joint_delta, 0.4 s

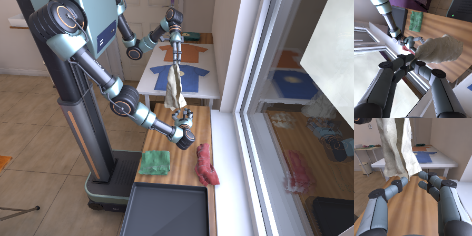R joints 26 -1 29 80 -90 -35, 453 8 145, -12 99 -12, 99 12 0, 22, tips 0 -20 145, 12 19 147, -12 19 146. L joints 8 15 129 63 -110 -38, 410 119 381, 10 -67 -73, -23 70 -67, 0, tips 0 2 145, 12 -5 147, -12 -2 146. Torso joints 826. Base. Camera 488 -838 846, -6 75 -66, 100 8 1

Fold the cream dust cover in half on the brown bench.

R495482506491516504501t500500500i500500500m500500500 Lt500474483i500520489m500520488
